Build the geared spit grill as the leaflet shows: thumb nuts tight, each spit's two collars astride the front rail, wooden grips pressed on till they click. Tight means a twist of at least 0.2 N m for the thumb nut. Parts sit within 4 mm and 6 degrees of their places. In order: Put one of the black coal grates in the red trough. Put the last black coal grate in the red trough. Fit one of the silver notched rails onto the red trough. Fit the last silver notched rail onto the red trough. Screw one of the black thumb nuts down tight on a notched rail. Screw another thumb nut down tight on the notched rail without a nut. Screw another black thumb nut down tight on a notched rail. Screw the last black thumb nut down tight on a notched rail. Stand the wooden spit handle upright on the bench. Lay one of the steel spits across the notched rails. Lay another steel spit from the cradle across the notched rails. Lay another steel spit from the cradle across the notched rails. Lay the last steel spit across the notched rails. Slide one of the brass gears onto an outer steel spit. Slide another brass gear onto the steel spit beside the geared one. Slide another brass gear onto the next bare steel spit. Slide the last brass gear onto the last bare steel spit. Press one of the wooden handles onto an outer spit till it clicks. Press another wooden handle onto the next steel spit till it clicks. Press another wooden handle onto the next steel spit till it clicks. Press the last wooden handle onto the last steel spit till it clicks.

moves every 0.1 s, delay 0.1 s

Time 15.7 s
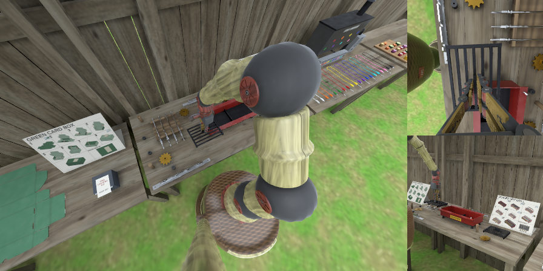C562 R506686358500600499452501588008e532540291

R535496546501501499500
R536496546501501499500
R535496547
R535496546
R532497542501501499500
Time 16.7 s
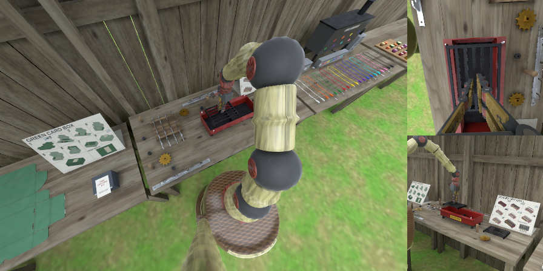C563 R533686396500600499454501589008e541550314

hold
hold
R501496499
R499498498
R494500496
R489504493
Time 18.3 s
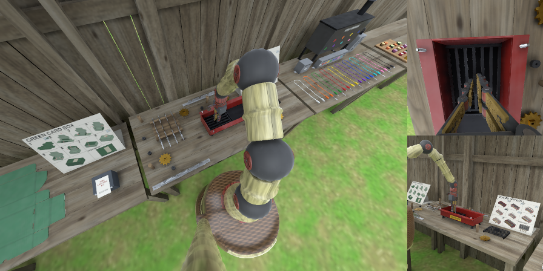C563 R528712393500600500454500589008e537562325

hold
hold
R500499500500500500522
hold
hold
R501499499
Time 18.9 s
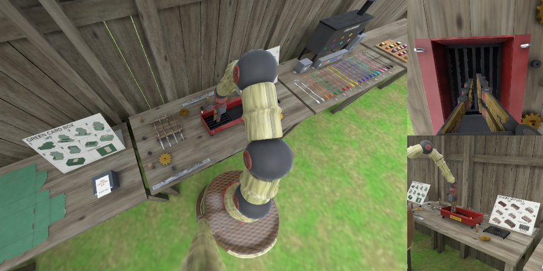C562 R527713394500600500454500589008e537563327

hold
hold
hold
hold
hold
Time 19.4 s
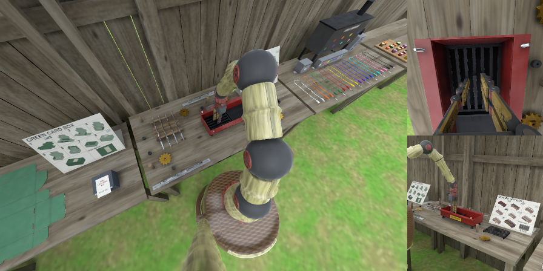C563 R527713394500600500454500589030e537563327

hold
R501493499
R501486499
R501473499
R501464498500500500510
R500456500
R501456499
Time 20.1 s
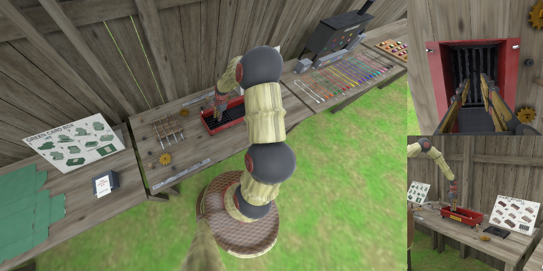C563 R528704394500600501454499589030e538558321

R501460500
R501468499
R501477499
R501484499
R501492499
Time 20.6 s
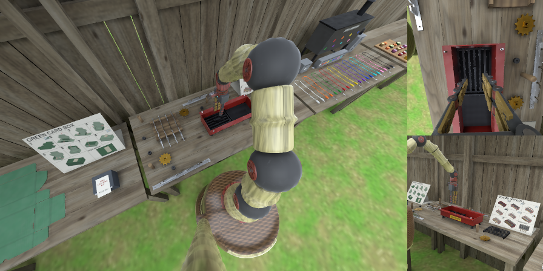C562 R527686394500600501454499589040e539549313

hold
hold
R501498499
hold
hold
hold
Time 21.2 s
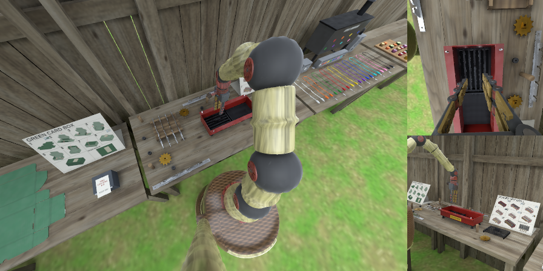C562 R527684394500600500454500589040e539549312

hold
R501498499
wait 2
B500499503
B501498512
B503496525
B505493539
B506491552
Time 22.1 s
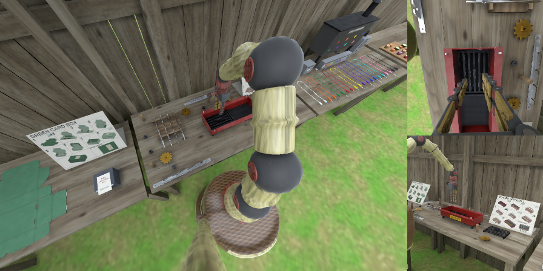C562 R527684394500600500454500589040e539549313

R501499499 B507489562
B508488570
B509487576
B510486579
B510486580
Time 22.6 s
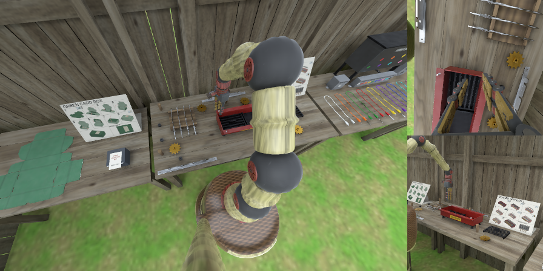C562 R527684394500600500454500589040e539549312

B510487578
B509488574
B508488567
B506490558
B505492546
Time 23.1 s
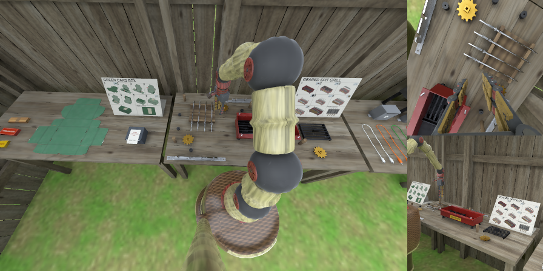C563 R528684394501600500454500589040e539549312

B504494534
B502496520
hold
hold
hold
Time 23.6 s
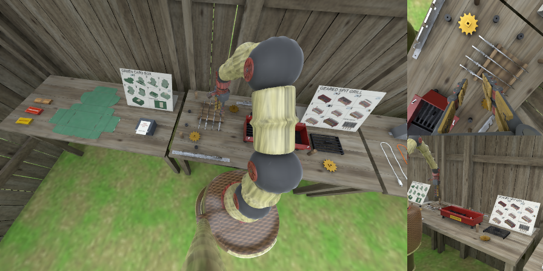C563 R527684394501600500454500589040e539549312

hold
hold
R509499498500501500500
R520498495500502500500
R536498491500503500500
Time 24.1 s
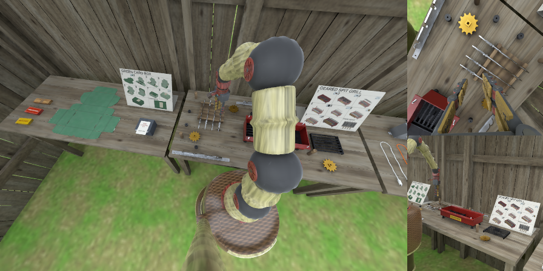C562 R529684394500600500455500589040e539549312

R549498489500504500500
R556499488500505500500
R557498489500505500500
R557499488500505500500
R556499488500505499500
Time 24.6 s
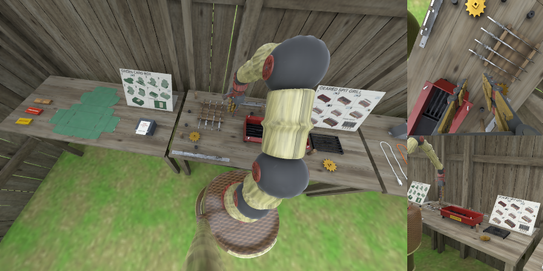C562 R552684389500600500461500592040e549547309

R556499488500505499500
R556498488500505499500
R556498488500505499500
R556498488500505499500
R555498488500505499500
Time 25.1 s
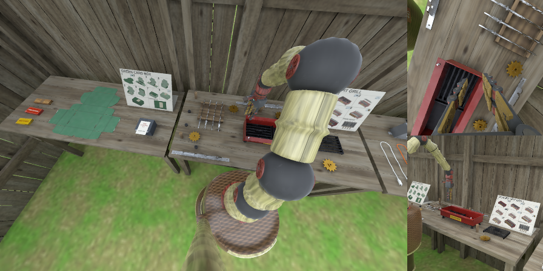C562 R580684383499600501470499595040e560546306

R555499488500505499500
R555499488499504499500
R555500488499504499500
R555500489500505498500
R555502487500505499500
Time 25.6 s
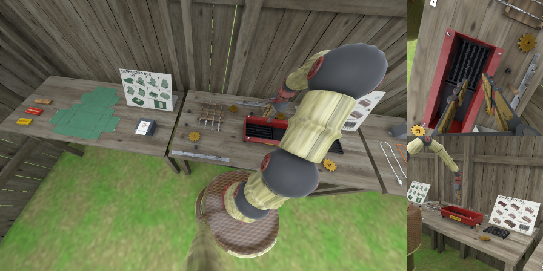C562 R609685378499600500478500598040e572549305

R555502488500505499500
R555504488500505499500
R554505488500505499500
R554506488500505499500
R554507488500505499500
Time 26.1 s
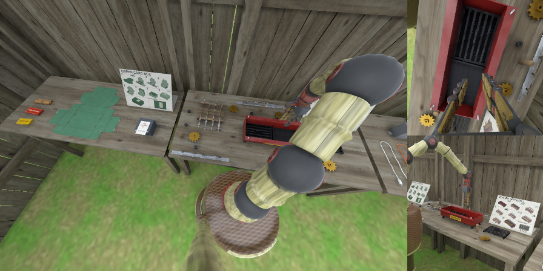C562 R637687372499600500487500599040e586554306

R554508488500505498500
R553509488500505499500
R553509489500505499500
R554509489500505499500
R553509488500505499500
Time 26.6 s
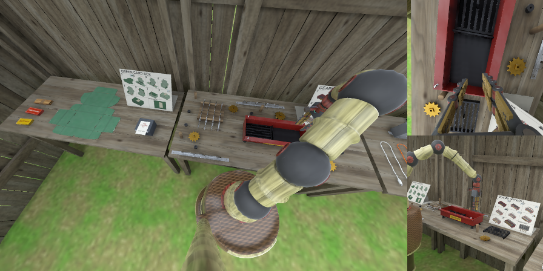C562 R665692367499600500496500600040e602564307

R554508488500505499500
R553508488500505499500
R553509488500505498500
R553509488500505498500
R553509488500505499500
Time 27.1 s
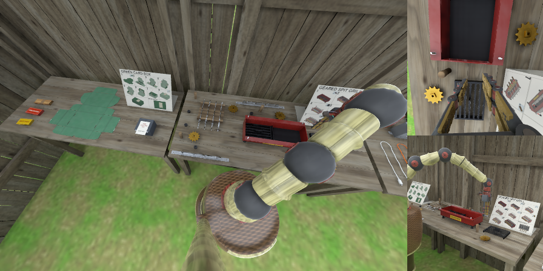C562 R692698361499600500505500600040e618578307

R553508489501505499500
R548508490501504499500
R541506491500503499500
R528504493500502499500
R516501495500502499500
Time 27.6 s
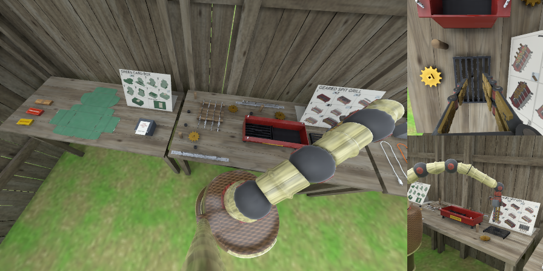C562 R718703356499600500513500599040e633598306

R506499497
hold
hold
hold
hold
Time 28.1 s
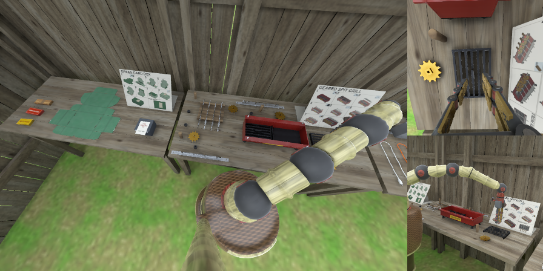C562 R723704355499600500514500599040e636603305

R498498499
R497498499
hold
hold
hold
R500511495
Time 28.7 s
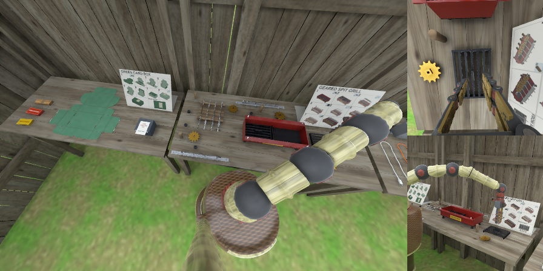C562 R722704355500600500514500599040e635602305

R502524492
R502534491
R502531494501499499500
R499525497
R498517498
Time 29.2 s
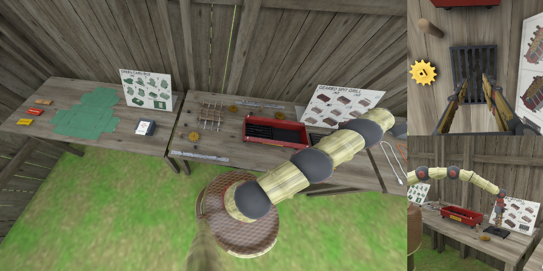C562 R723716353499600500514500599040e637609305

R498510499
R499506499
R499502499
hold
hold
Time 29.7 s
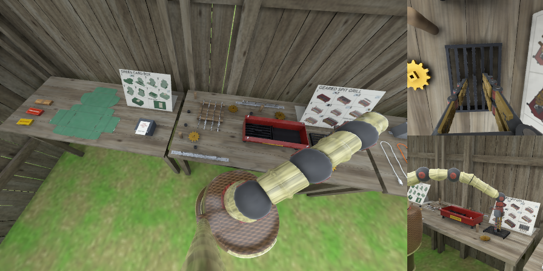C562 R723723353500600500513500599040e638612305

R499498498500500500460
hold
R499498499
hold
hold
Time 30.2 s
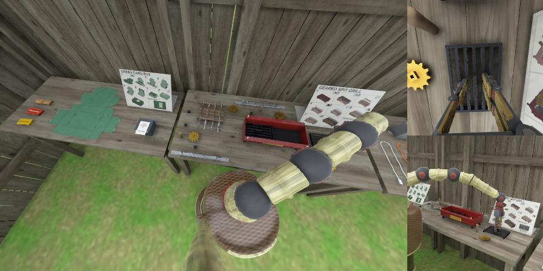C562 R724723353500600500513500599037e638612305

hold
hold
hold
hold
hold
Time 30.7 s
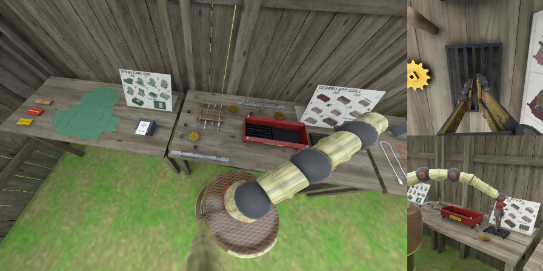C562 R723723353500600500514500599008e638612305

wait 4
R498497498
hold
hold
R498491498
R498484498
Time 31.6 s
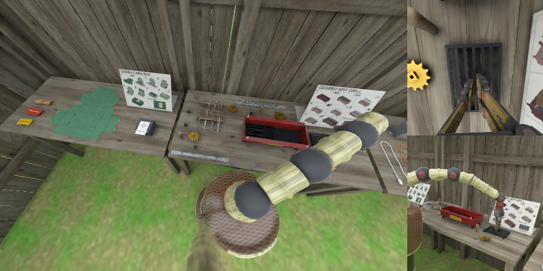C562 R723723353500600500514500599008e638612305

R499471499
R498460500
R492453501
R484453501
R475452502500501500500
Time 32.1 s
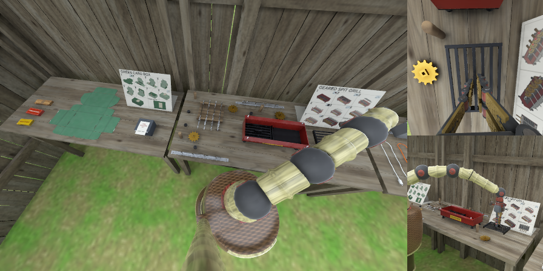C562 R721710353500600500513500599008e635602304

R469451503
R460455504
R453464505
R447477506
R444485506
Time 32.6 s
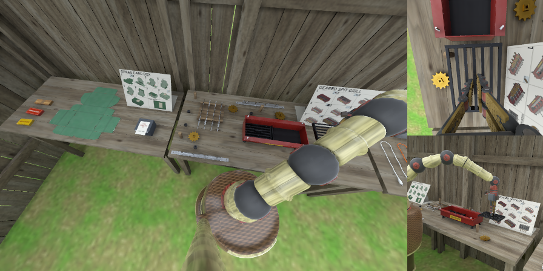C562 R705690355501600500514500599008e622579302

R442492506
R442494507
R442495507500501501500
R443496506
R448496505
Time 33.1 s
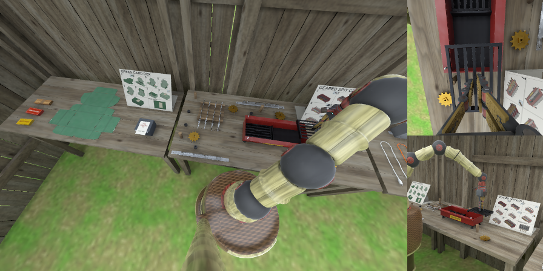C562 R676687359501600500515500599008e605563302

R455496505
R468496503
R481497501
R492496500
hold
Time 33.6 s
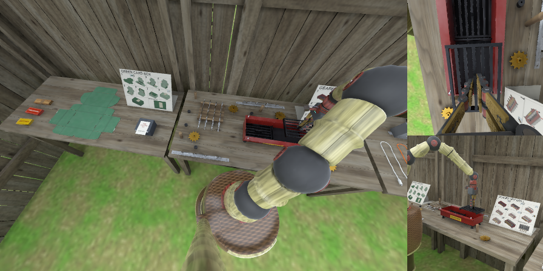C562 R657687361500600500515500599008e595556301

hold
hold
R493499499
R488503499
R485508498
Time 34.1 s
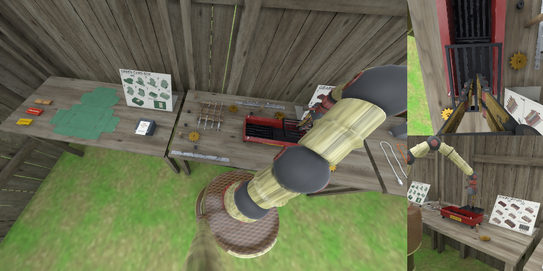C562 R656687362500600500515500599008e594556301

R487513499500501500500
R491525499
R497536499
R500540499
R500537498
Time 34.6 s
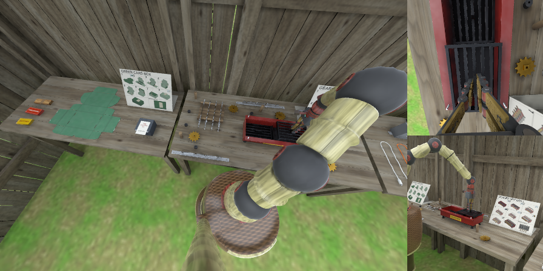C562 R651699362500600500516500599008e596560305

R499527498
R499516499
R499507499
R498502498
R499498499
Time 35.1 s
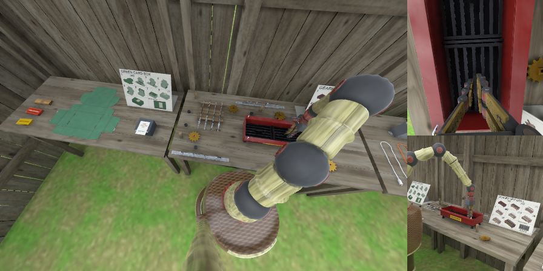C562 R651714361500600500516500599008e600568309

hold
hold
R500499499500500500522
hold
hold
hold
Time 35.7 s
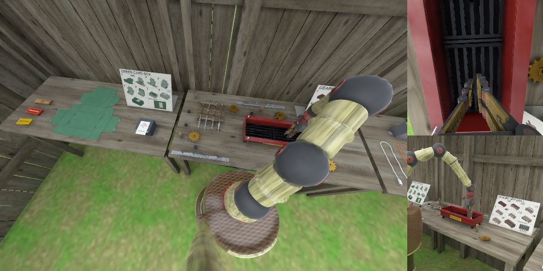C562 R651714362500600500516500599008e601568310

hold
hold
hold
hold
hold
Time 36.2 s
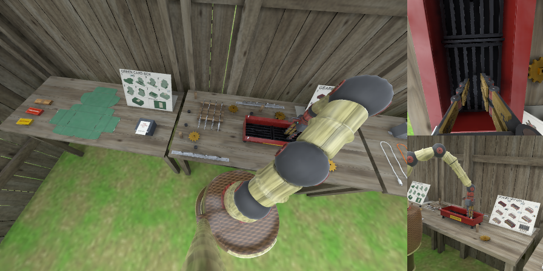C562 R651714362500600500516500599030e601568310

hold
R498494499
R498486499
R499472499
R500461499500500500508
R499455500
R498457505
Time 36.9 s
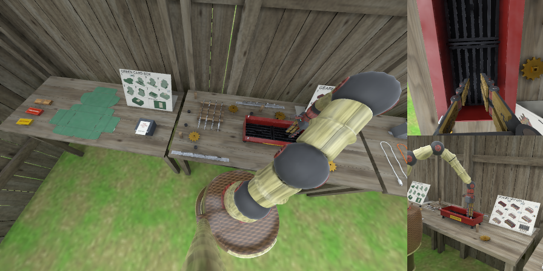C562 R651705361500600500516500599030e597563307

R493471518500500500500
R489487532
R484498544500499500500
R483502550
R481503551
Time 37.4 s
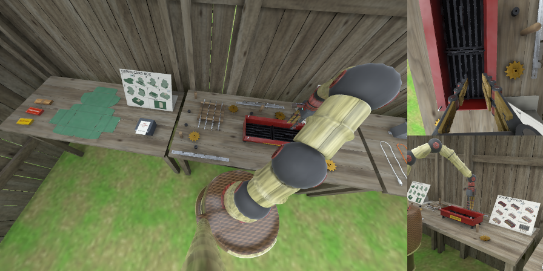C562 R647693374500600500516500599038e593561310

R482504551
R482506550
R482507551501499500500
R482508551
R482508551
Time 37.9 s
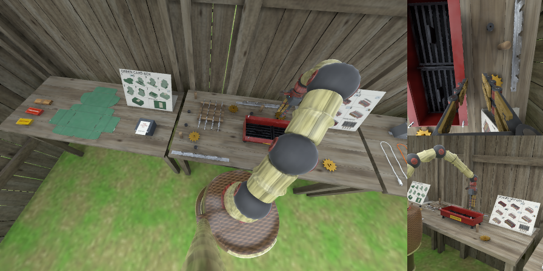C562 R638697400500600499515501599038e591571325

R482509551
R482508551
R481509550501499500500
R482508549
R484508545
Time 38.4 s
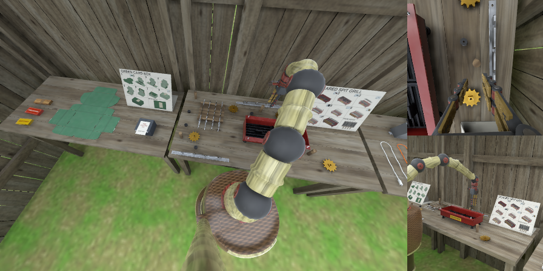C563 R629702427500600499514501599038e588588341

R486506539
R490504527
R494501516
R498498506
hold
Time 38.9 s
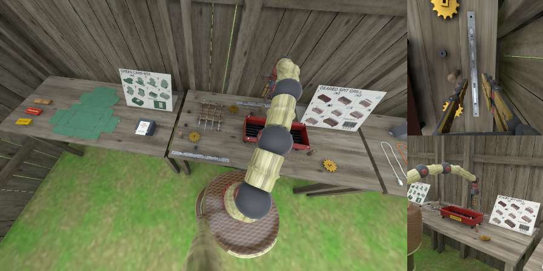C563 R623706444500600499514501599038e586605350

R499498498
hold
hold
hold
R497511495
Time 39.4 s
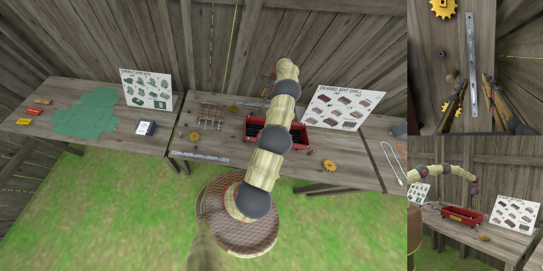C563 R623706445500600500514500599038e586606351

R496524492
R496534492
R498531495
R498526496
R499518497
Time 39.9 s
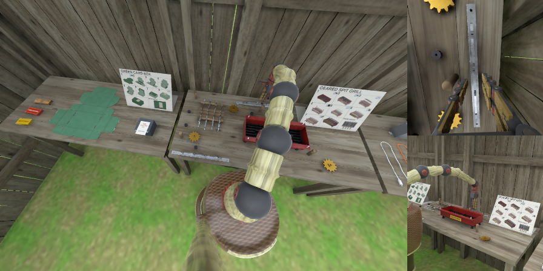C563 R622718443500600500514500599038e586610352

R499509498
R499505499
hold
hold
hold
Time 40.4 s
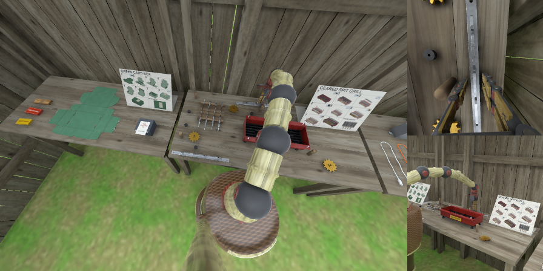C563 R622725443500600500514500599038e586614352

R499498498500499500462
hold
hold
hold
hold
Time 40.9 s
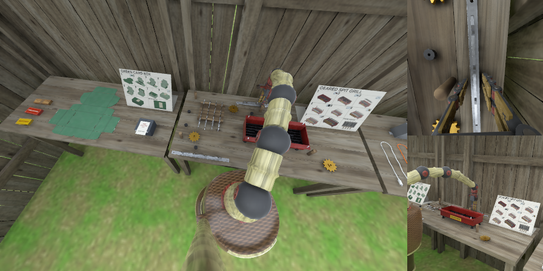C563 R622725443500600500513500599038e586614352

hold
hold
hold
hold
hold
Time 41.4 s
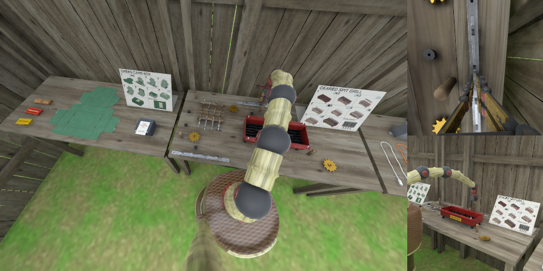C563 R622725443500600500513500599006e586614352

hold
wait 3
R499492498
R499485498
R499473498
R499463496
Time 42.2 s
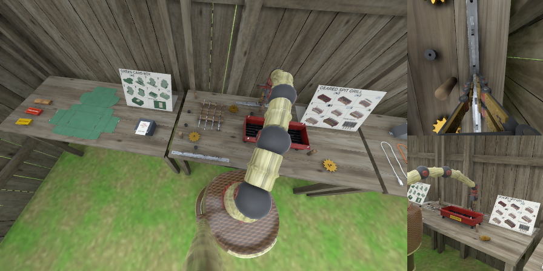C563 R622724442500600499513501599006e586612351

R496460486501501500500
R493466474
R490470462
R489471455
R488471452499501500500
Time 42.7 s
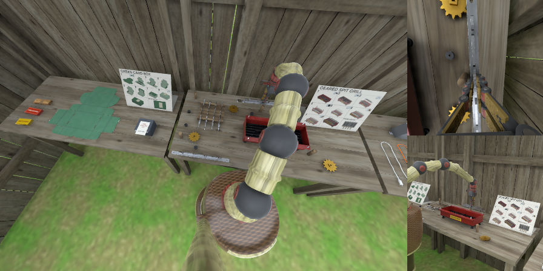C563 R620709433500600501514499599006e584593344

R488471451
R487471452499501500500
R487471453499501500500
R488473457
R490477462
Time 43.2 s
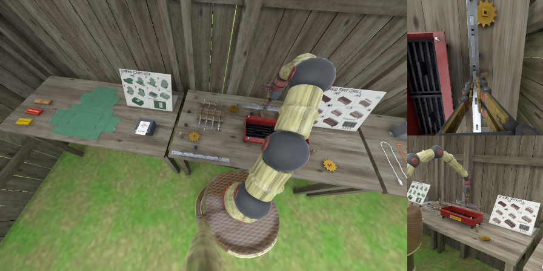C563 R614696410501600501515499599006e578568328

R493483473
R496488483499501501500
hold
R499496497
hold
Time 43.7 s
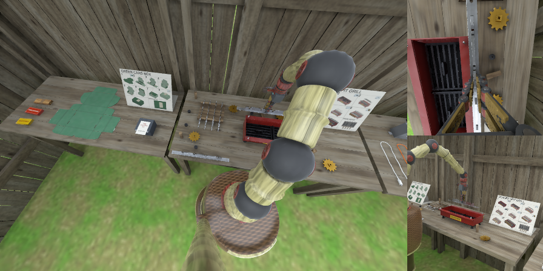C562 R611690398500600500516500599006e576559319

hold
R513496491
R527498484
R537500478
R538500478500500499500
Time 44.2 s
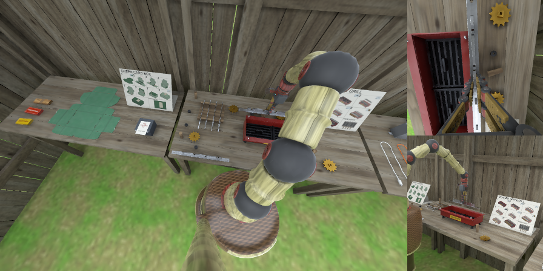C563 R617690395500600500516500599006e579559317

R530501481
R519502487
R508503493
R502502497
R500500499
